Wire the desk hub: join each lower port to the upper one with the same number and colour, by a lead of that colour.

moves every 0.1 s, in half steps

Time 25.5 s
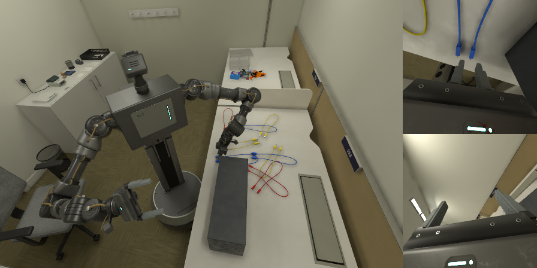C545 R450646325598483511521586453110e329685338 L507766457472596500498500400026e562677501

L473556490
L475560491
L478558495
L484546499
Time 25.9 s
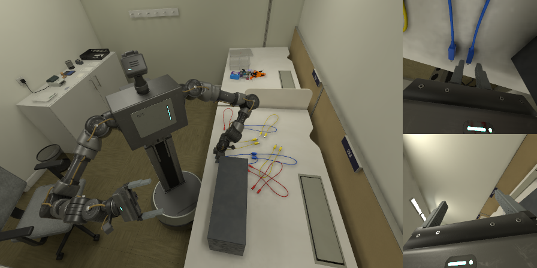C545 R450646325598483511521586453110e329685338 L502777455472596500499500400026e559686497

L491528502
hold
hold
hold
L500502498
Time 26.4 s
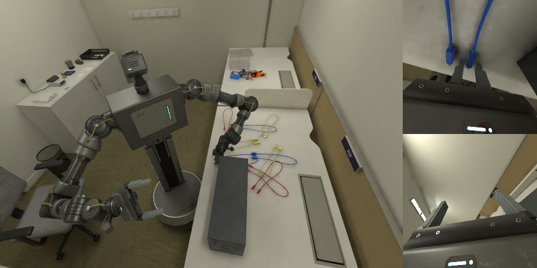C545 R450646325598483511521586453110e329685338 L501781456472596500499500400026e558688497

L500506498
L500508500
L500510500
L500510502
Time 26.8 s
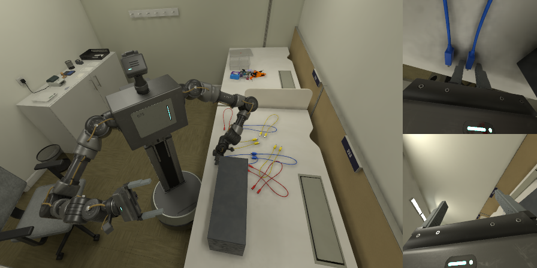C545 R450646325598483511521586453110e329685338 L501782456472596500499500400026e558688497

L500500500
hold
hold
hold
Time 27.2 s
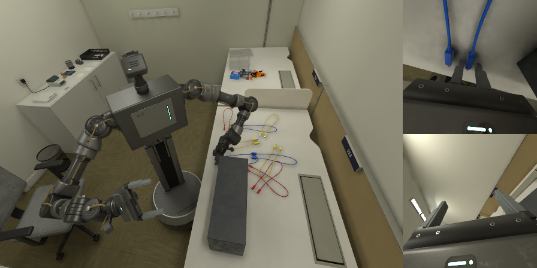C545 R450646325598483511520586453110e329685338 L501782455472596500499500400026e558688497

hold
hold
R500500500500500500460 L500500502500498500474
R500500500500500500460
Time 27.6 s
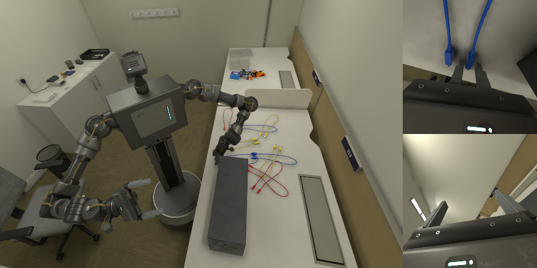C545 R450646325598483511521586453109e329685338 L501782455472596500499500400026e558688497

R500500500500500500460
R500500500500500500460 L498500500
R500500500500500500460
R500500500500500500468
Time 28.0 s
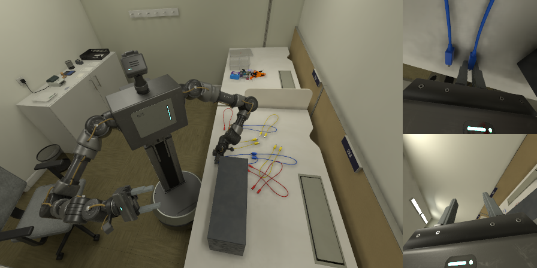C545 R450646325598483511521586453059e329685338 L501782456472596500500500400011e558688497

hold
hold
L500488500
L500462500
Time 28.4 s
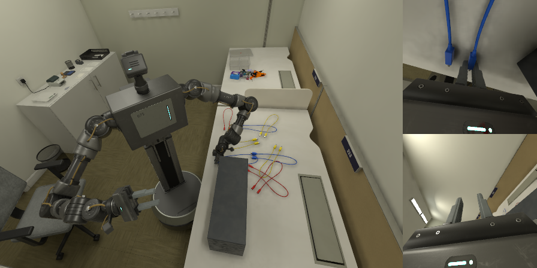C545 R450646325598483511521586453034e329685338 L501781456472596500500500400011e558688497

L502428498500500502500
L505398495501500506500
L514376484502494521500
L526354465503482544500
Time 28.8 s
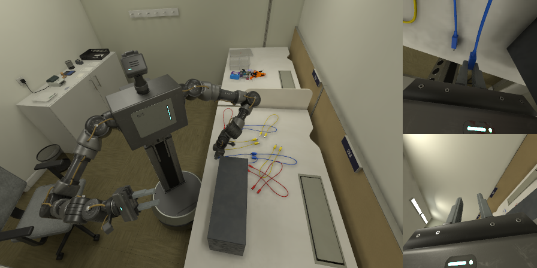C545 R450646325598483511521586453034e329685338 L502764454468595500501500400011e562679499

L540336447501470562500
L547322441500464567500
L551318441501462562500
L548324445501464551500
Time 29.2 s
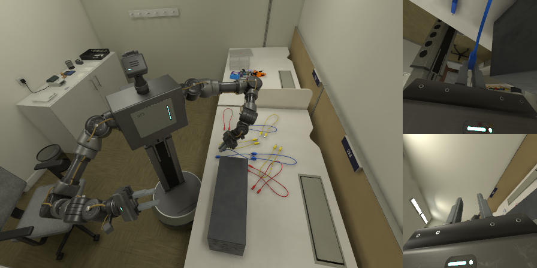C545 R450646325598483511521586453034e329685338 L509736446438578492519504402011e564661510

L546328448501464541500
L545336452497464532500
L544340454495464523500
L544344456492466519500
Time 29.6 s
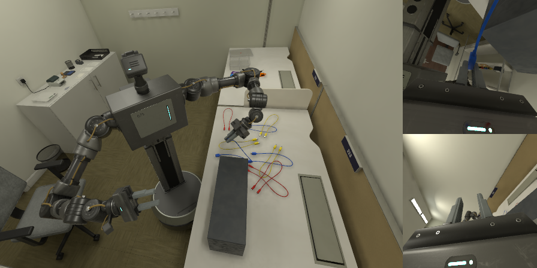C545 R450646325598483511521586453034e329685338 L518704436425561475539511409011e562651519

L542346458490470516500
L541346460488472516500
L537344459488476516500
L533342458486480516500
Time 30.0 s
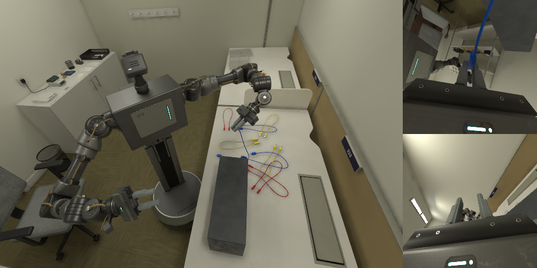C545 R450646325598483511521586453034e329685338 L525675429426552457556511418011e561646523

L526344456485484515500e508486481
L519346451485490515500e515486458
L508348444486494516500e523484438
L492350439488498516500
